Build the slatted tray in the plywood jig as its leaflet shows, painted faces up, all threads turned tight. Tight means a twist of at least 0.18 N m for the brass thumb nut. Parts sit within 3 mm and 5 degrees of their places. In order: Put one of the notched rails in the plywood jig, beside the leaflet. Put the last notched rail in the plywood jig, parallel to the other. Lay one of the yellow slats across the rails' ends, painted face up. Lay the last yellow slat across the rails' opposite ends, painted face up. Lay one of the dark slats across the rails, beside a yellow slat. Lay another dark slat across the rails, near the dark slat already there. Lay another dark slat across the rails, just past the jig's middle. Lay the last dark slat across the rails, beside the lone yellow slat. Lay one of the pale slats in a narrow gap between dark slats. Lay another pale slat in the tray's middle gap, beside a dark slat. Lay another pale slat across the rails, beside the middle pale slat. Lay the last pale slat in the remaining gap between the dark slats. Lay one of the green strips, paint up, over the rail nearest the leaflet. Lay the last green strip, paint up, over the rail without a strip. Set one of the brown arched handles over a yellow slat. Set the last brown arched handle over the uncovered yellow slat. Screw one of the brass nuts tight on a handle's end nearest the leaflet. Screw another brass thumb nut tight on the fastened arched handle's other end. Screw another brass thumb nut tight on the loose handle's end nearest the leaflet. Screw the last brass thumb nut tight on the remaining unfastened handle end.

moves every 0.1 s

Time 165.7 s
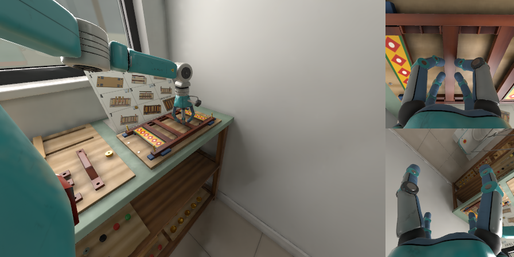C532 R576483283500600500426500567126t500427623i572500623m500572623r428500623e606458224 L493571384502600499506499400029t500521622i521500622m500479623r478500623e439499338 E542532

L499500499501500501500
hold
hold
hold
L499500499500500501500t500494497m500513494
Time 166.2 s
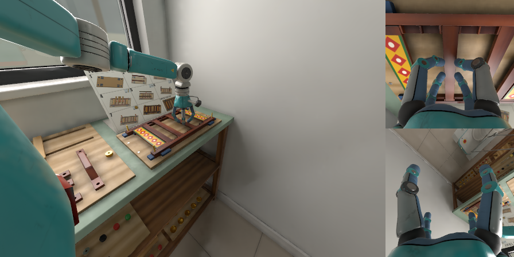C532 R576483283500600500426500567126t500427623i572500623m500572623r428500623e606458224 L493571384501600500506500400029t500521622i521500622m500479623r478500623e439499338 E542532

Lt500499499i495500498m500507497r507500497
Lt500505501i504500501m500497500r498500500
Lt500509501i509500501m500492500r492500500
Lt500509502i510500502m500490501r491500501
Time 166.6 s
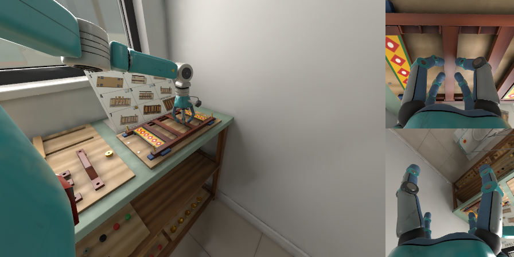C532 R576483283500600500426500567126t500427623i572500623m500572623r428500623e606458224 L493571384501600500507500400035t500525622i524500622m500477622r476500623e439499338 E542532

Li507500501m500490501
Lm500495500r497500500
Li501500500m500499500
L500496500m500501500
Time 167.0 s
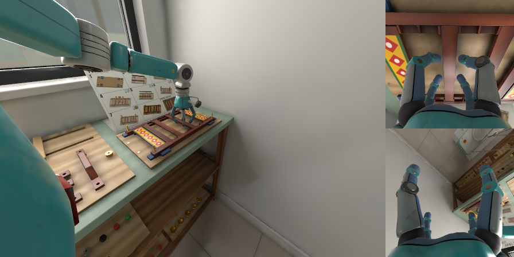C532 R576483283500600500426500567126t500427623i572500623m500572623r428500623e606458224 L493572384500600500506500400048t500530623i531500623m500468623r469500623e439499338 E542532

L500492500
L499486500501500500500m500501500
L495477500
L487472502
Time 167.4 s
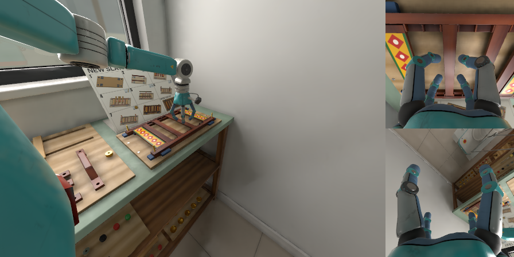C532 R576483283500600500426500567126t500427623i572500623m500572623r428500623e606458224 L492566384500600500506500400048t500530624i531500623m500469623r469500623e437496339 E542532

L472476505
L460484508
L460491508
L467496506
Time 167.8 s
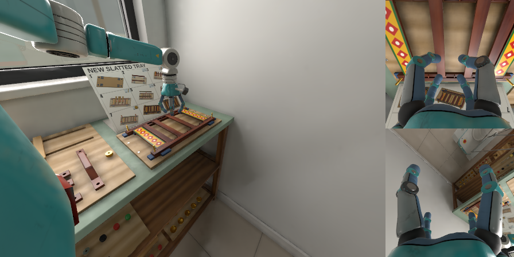C532 R576483283500600500426500567126t500427623i572500623m500572623r428500623e606458224 L479559387500600501507501400047t500530624i531500623m500469623r469500623e426491339 E542532

L478499503
L487499502
L493499501
hold
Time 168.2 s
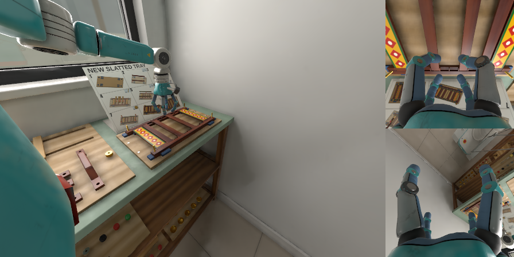C532 R576483283500600500426500567126t500427623i572500623m500572623r428500623e606458224 L472559388500600500506500400047t500530624i531500623m500469623r469500623e421490338 E542532

hold
hold
B497500500
L500498499 B490500500
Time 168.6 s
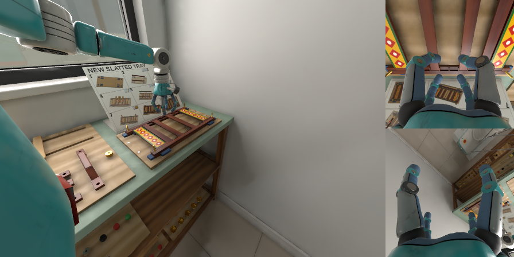C532 R576483283500600500426500567126t500427623i572500623m500572623r428500623e605458224 L472559388500600500506500400047t500530624i531500623m500469623r469500623e421490338 E542532

L499498498500501500500 B481500500
L498497497 B472500501
L498497497500500500500 B463500502
B454499503
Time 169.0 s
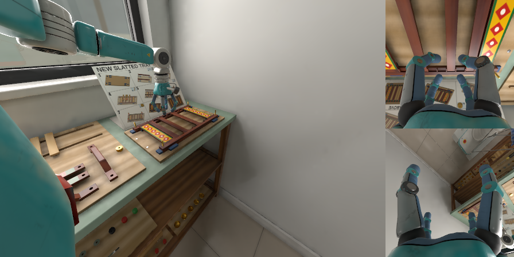C532 R576483283500600500426500567126t500427623i572500623m500572623r428500623e606458223 L472559388500600500506500400047t500530624i531500623m500469623r469500623e421490338 E542532

B447499503
B441499502
B436500501
B433500501
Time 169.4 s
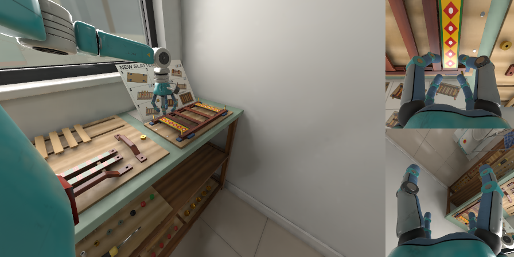C532 R576483283500600500426500567126t500427623i572500623m500572623r428500623e606458224 L472559388500600500506500400047t500530624i531500623m500469623r469500623e421490338 E542532

B431499501
L500499500 B429499501
B430500500
B432500500
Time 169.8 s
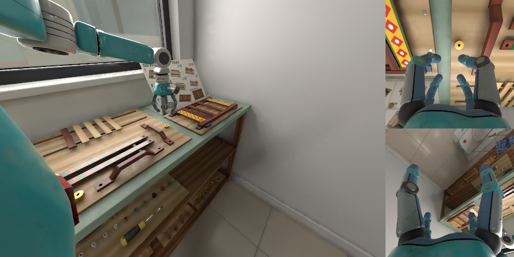C532 R576483283500600500426500567126t500427623i572500623m500572623r428500623e606458224 L472559388500600500506500400047t500530624i531500623m500469623r469500623e422490338 E542532

B435500500
B440500500
B446500500
B453500500
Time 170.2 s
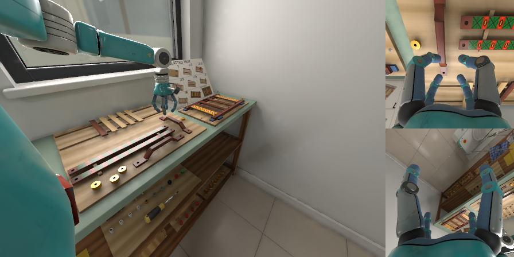C532 R576483283500600500426500567126t500427623i572500623m500572623r428500623e604458222 L472559388500600500506500400047t500530624i531500623m500469623r469500623e420490336 E542532

B460500500
B469500500
B479500500
B489500500
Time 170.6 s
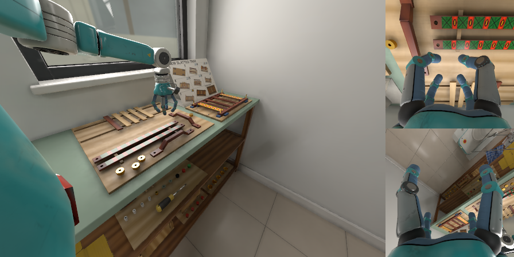C532 R576483283501600500426500567126t500427623i572500623m500572623r428500623e606458224 L472559388500600500506500400047t500530624i531500623m500469623r469500623e422490338 E542532

hold
hold
hold
hold
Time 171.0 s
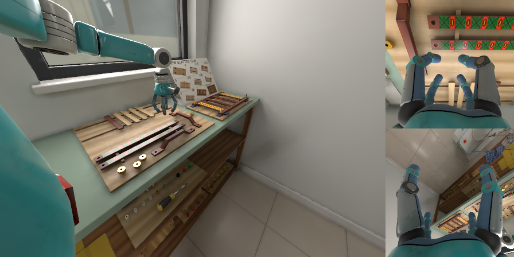C532 R576483283500600500426500567126t500427623i572500623m500572623r428500623e606458224 L472559388500600500506500400047t500530624i531500623m500469623r469500623e421490338 E542532

L494498499t500499500i499500500m500501500r501500500 B500500500
L487499499
L474499498
L462498497
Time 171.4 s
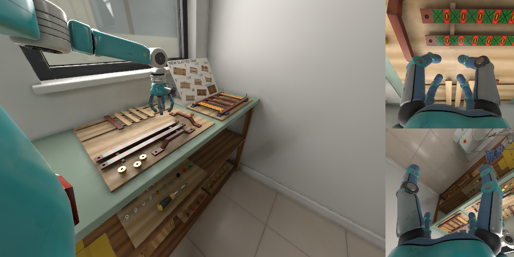C532 R576483283500600500426500567126t500427623i572500623m500572623r428500623e606458224 L466559388500600500506500400046t500529623i530500623m500470623r470500623e417488337 E542532

L449498496
L439498495
L434498495
L432499495
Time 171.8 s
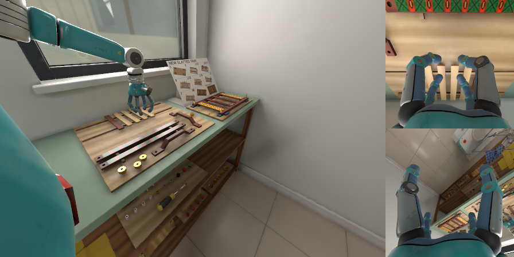C532 R576483283500600500426500567126t500427623i572500623m500572623r428500623e606458224 L442559387500600500506500400046t500529623i530500623m500470623r470500623e402481331 E542532

L433500496
L437503496
L448508496
L461513497
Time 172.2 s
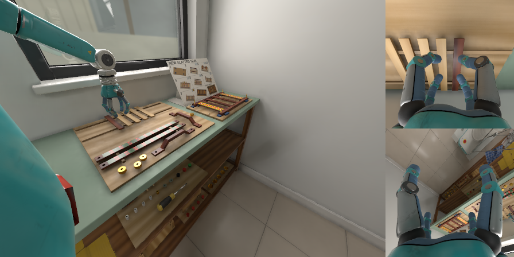C532 R576483283500600500426500567126t500427623i572500623m500572623r428500623e606458224 L416561385500600500506500400046t500529623i530500623m500470623r470500623e393475325 E542532

L478514498
L492513499
L499507499
hold
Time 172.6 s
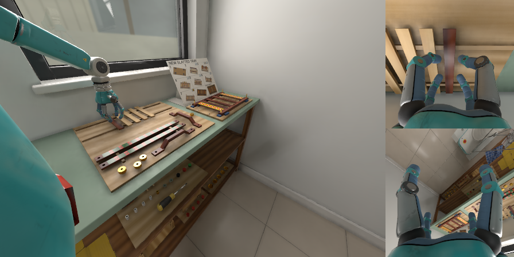C532 R576483283500600500426500567126t500427623i572500623m500572623r428500623e606458224 L411567385500600500506500400046t500529623i530500623m500470623r470500623e392478324 E542532

hold
L500500500
L499503501
L498506501
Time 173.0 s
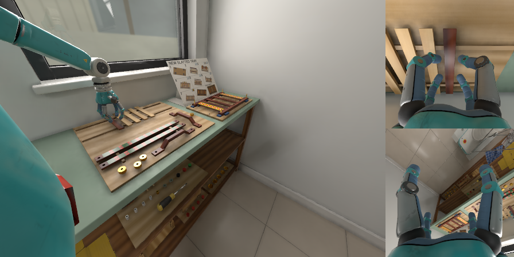C532 R576483283500600500426500567126t500427623i572500623m500572623r428500623e606458224 L411568385500600500506500400046t500529623i530500623m500470623r470500623e392479324 E542532

L498509501500501500500
L499511500
L499511500
L499508500
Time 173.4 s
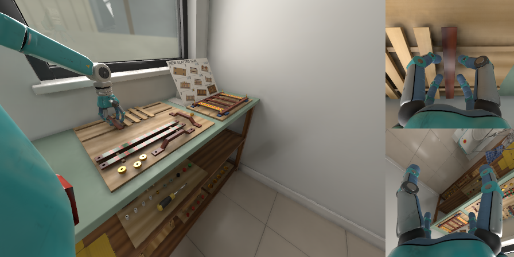C532 R576483283500600500426500567126t500427623i572500623m500572623r428500623e606458224 L410572386500600500505500400046t500529623i530500623m500470623r470500623e394483325 E542532

L499504500
hold
hold
hold
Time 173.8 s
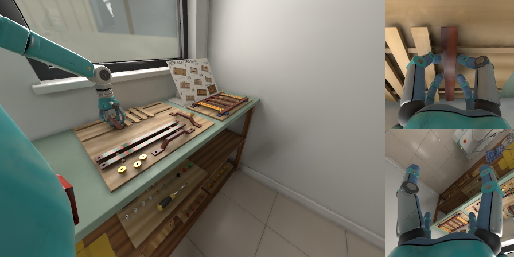C532 R576483283500600500426500567126t500427623i572500623m500572623r428500623e606458224 L410574386500600500505500400046t500529623i530500623m500470623r470500623e394484325 E542532

Lt500494500i495500500m500505500r504500500
hold
Lt500494500i495500500m500505500r504500500
Lt500494500i495500500m500505500r504500500
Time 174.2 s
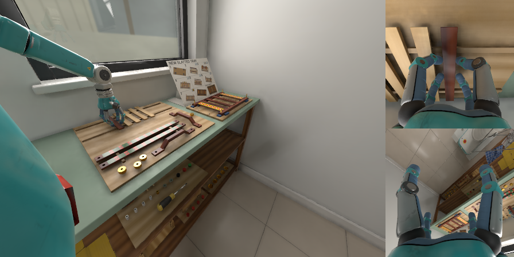C532 R576483283500600500426500567126t500427623i572500623m500572623r428500623e606458224 L410574386500600500505500400036t500524624i526500623m500474623r474500623e394484325 E542532

Lt500499499i499500500m500505500r504500500
L499500500t500500499m500501500r504500500
Lr505500500
L500500499t500494499i493500498m500506498r504500499
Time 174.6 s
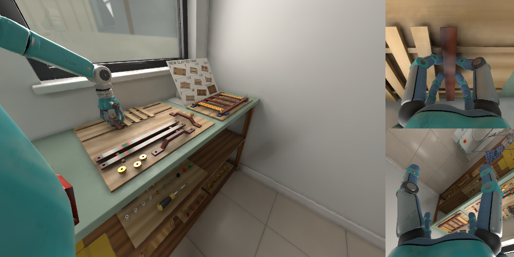C532 R576483283500600500426500567126t500427623i572500623m500572623r428500623e606458224 L410574386500600500505500400035t500524623i526500623m500476623r477500623e394484325 E542532

Lt500490497i487500495m500512495r509500496
Lt500487495i483500493m500517493r514500493
Lt500493498i491500497m500509497r507500497
Lt500495498
Li490500496m500510496r509500496
Lt500493497i489500496m500511495r510500496
Li488500495m500513495r511500495
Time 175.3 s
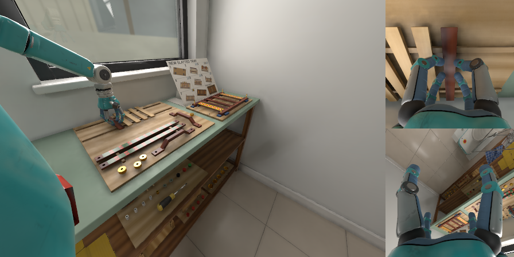C532 R576483283500600500426500567126t500427623i572500623m500572623r428500623e606458224 L410573386500600500505500400028t500519622i522500623m500478623r478500623e394484325 E542532

Lt500492496i486500494m500514494r513500494
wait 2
L499498499
L499492499
L503481500
L509469499
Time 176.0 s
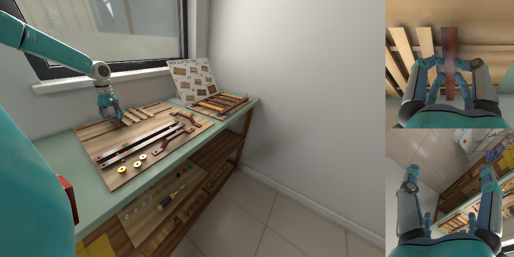C532 R576483283500600500426500567126t500427623i572500623m500572623r428500623e606458224 L411569386500600500505500400028t500519622i522500623m500478623r478500623e393481324 E542532

L523466498
L543471496
L559480495
L566489494
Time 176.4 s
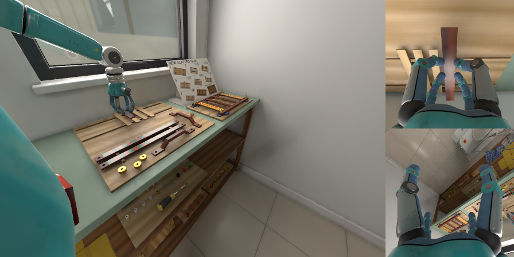C532 R576483283500600500426500567126t500427623i572500623m500572623r428500623e606458224 L430558384500600500505500400028t500519622i522500623m500478623r478500623e395475326 E542532

L569496493
L569499493
L568499493
L567499493
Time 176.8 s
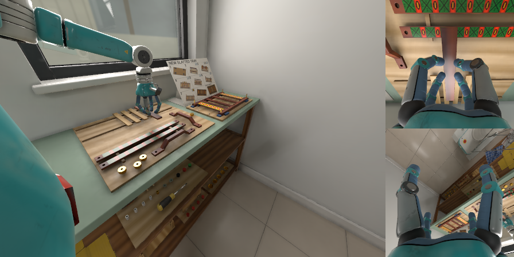C532 R576483283500600500426500567126t500427623i572500623m500572623r428500623e606458224 L460558381500600500505500400028t500519622i522500623m500478623r478500623e406483333 E542532

L560499494
L550499495
L537498496
L524499497
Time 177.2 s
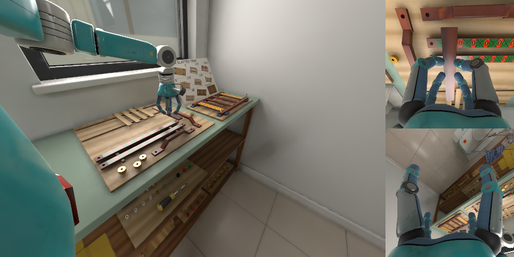C532 R576483283500600500426500567126t500427623i572500623m500572623r428500623e606458224 L479558379500600500505500400028t500519622i522500623m500478623r478500623e420490338 E542532

L512499498
hold
hold
L499499499
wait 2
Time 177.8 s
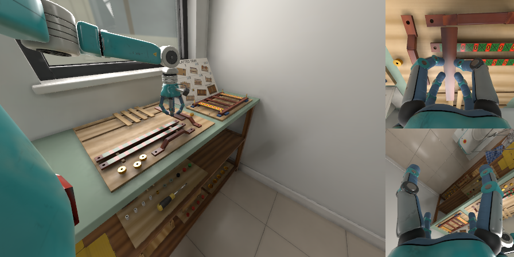C532 R576483283500600500426500567126t500427623i572500623m500572623r428500623e606458224 L482558378500600500505500400028t500519622i522500623m500478623r478500623e423491338 E542532

hold
hold
L499499499
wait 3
B502500500
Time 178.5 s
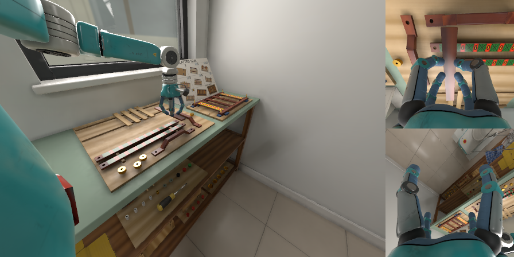C532 R576483283500600500426500567126t500427623i572500623m500572623r428500623e606458224 L482558378500600500505500400028t500519622i522500623m500478623r478500623e423491338 E542532

B508500500
B516500500
B524500500
B532500500
